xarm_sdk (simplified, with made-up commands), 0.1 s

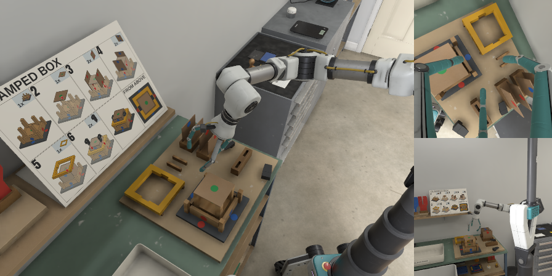R 687 -208 207, 39 -5 -92, -8 -100 2, 94, tips 0 -54 200, 47 27 200, -45 26 199. Base. Camera 721 468 1027, -5 -68 -73, -100 6 1
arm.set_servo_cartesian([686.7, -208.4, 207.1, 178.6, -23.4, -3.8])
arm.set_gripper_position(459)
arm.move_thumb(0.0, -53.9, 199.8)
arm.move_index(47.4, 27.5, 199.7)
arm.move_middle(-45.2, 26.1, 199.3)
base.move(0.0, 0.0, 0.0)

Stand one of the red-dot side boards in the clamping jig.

arm.set_servo_cartesian([693.8, -275.4, 214.8, 188.5, -23.2, -5.7])
arm.set_gripper_position(358)
arm.move_thumb(0.0, -41.9, 199.8)
arm.move_index(37.4, 21.5, 199.8)
arm.move_middle(-35.2, 20.2, 199.3)
base.move(0.0, 0.2, 0.0)
